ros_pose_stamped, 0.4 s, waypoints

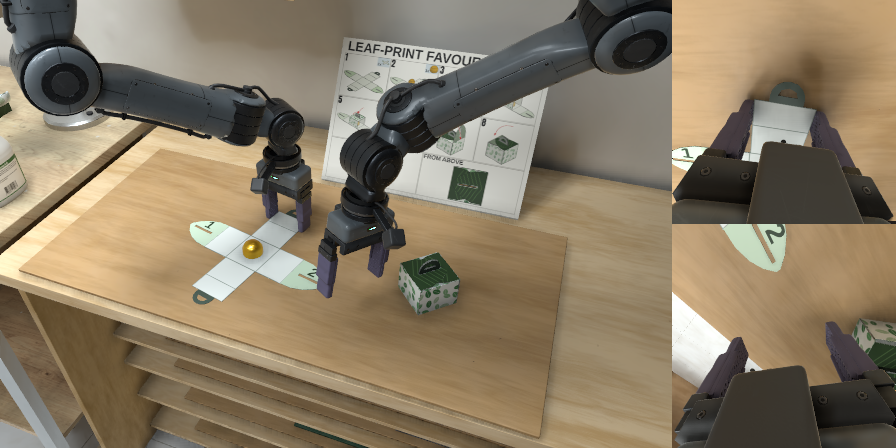R 76 -94 81, -15 9 -98, 83 -53 -18, 94. L 249 96 23, 0 0 -100, -24 -97 0, 69. Base. Camera -541 -305 724, 72 27 -63, 34 -94 -2
right_pose: {position: {x: 0.0761, y: -0.0938, z: 0.0809}, orientation: {x: -0.874, y: -0.477, z: 0.044, w: 0.078}}
right_gripper: {position: 0.0937}
left_pose: {position: {x: 0.2490, y: 0.0960, z: 0.0230}, orientation: {x: -0.993, y: 0.122, z: 0.002, w: 0.001}}
left_gripper: {position: 0.0688}
base: {forward: 0.0000, left: 0.0000, turn_left: 0.000}

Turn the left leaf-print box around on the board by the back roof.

right_pose: {position: {x: 0.0767, y: -0.0942, z: 0.0806}, orientation: {x: -0.874, y: -0.477, z: 0.042, w: 0.079}}
right_gripper: {position: 0.0940}
left_pose: {position: {x: 0.2129, y: 0.0723, z: 0.0230}, orientation: {x: -0.970, y: 0.243, z: 0.000, w: 0.000}}
left_gripper: {position: 0.0609}
base: {forward: -0.0003, left: 0.0001, turn_left: 0.000}
